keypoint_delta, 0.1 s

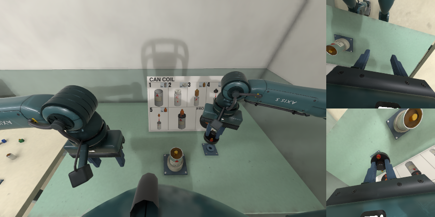R 189 371 273, 1 100 0, -93 1 37, 24. L -154 343 152, 0 100 0, -100 0 -2, 60. Base. Camera 1345, 0 67 75, 100 0 0

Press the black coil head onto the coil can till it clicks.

R457500486475501511518500489 L500500500
